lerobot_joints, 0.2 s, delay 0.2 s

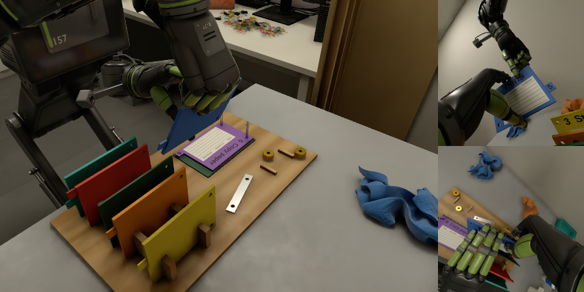R joints 103 12 -76 54 -97 102 -140, 572 -79 1051, -43 0 -90, 90 2 -43, 0, tips 15 36 124, 16 56 126, 7 45 63, -10 42 56, -22 42 51. L joints 58 6 -77 105 -44 -93 79, 548 -45 1011, 91 4 -41, -40 -11 -91, 96, tips 18 14 122, 22 -103 125, 3 -102 123, -13 -113 118, -28 -110 98. Torso joints 339. Base. Camera 870 -370 1314, -51 58 -64, 75 66 -1
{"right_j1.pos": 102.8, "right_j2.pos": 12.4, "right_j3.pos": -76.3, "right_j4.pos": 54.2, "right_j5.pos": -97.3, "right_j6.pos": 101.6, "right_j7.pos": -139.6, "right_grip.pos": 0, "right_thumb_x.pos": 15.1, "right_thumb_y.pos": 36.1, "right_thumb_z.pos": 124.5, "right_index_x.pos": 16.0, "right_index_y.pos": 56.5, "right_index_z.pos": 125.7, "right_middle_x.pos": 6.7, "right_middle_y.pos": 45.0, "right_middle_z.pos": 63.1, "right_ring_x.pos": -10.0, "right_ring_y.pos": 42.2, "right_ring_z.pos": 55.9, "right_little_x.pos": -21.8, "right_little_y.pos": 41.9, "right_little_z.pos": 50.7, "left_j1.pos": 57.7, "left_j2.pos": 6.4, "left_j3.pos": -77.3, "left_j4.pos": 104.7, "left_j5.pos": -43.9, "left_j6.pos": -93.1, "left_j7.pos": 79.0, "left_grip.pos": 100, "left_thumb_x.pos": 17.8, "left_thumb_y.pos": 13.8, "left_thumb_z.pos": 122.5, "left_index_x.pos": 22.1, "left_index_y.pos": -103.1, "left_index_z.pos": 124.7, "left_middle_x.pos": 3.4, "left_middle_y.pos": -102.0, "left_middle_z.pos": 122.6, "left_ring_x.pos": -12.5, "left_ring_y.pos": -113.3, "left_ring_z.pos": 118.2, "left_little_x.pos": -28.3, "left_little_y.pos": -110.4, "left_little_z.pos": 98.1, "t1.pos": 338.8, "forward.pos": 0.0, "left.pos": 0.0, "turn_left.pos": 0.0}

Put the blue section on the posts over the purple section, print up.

{"right_j1.pos": 102.8, "right_j2.pos": 12.5, "right_j3.pos": -76.3, "right_j4.pos": 54.3, "right_j5.pos": -97.3, "right_j6.pos": 101.5, "right_j7.pos": -139.6, "right_grip.pos": 7, "right_thumb_x.pos": 15.1, "right_thumb_y.pos": 31.4, "right_thumb_z.pos": 124.3, "right_index_x.pos": 14.7, "right_index_y.pos": 62.3, "right_index_z.pos": 125.6, "right_middle_x.pos": 6.8, "right_middle_y.pos": 44.1, "right_middle_z.pos": 68.9, "right_ring_x.pos": -9.9, "right_ring_y.pos": 39.9, "right_ring_z.pos": 61.5, "right_little_x.pos": -21.8, "right_little_y.pos": 39.7, "right_little_z.pos": 54.8, "left_j1.pos": 57.7, "left_j2.pos": 6.4, "left_j3.pos": -77.3, "left_j4.pos": 104.7, "left_j5.pos": -43.9, "left_j6.pos": -93.1, "left_j7.pos": 79.0, "left_grip.pos": 90, "left_thumb_x.pos": 18.3, "left_thumb_y.pos": 0.1, "left_thumb_z.pos": 125.9, "left_index_x.pos": 22.0, "left_index_y.pos": -97.7, "left_index_z.pos": 126.2, "left_middle_x.pos": 3.5, "left_middle_y.pos": -96.9, "left_middle_z.pos": 122.7, "left_ring_x.pos": -12.6, "left_ring_y.pos": -113.3, "left_ring_z.pos": 118.3, "left_little_x.pos": -28.4, "left_little_y.pos": -111.0, "left_little_z.pos": 97.7, "t1.pos": 338.8, "forward.pos": -0.1, "left.pos": -0.2, "turn_left.pos": 0.0}
